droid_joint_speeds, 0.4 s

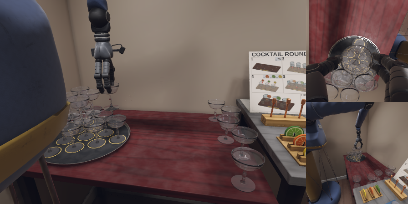R joints 103 16 -113 108 -69 5 -10, 680 31 261, 1 -1 -100, -98 -18 0, 80, tips 0 -53 176, 15 49 178, -15 48 178. Torso joints 804. Camera -13 -315 446, 92 20 -34, 21 -98 -3

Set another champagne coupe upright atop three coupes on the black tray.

[-0.07, -0.11, 0.02, -0.04, 0.00, -0.04, 0.13, 0.57, 0.000, 0.000, 0.000, 0.000, 0.000, 0.000, 0.000, 0.000, 0.000, 0.001]
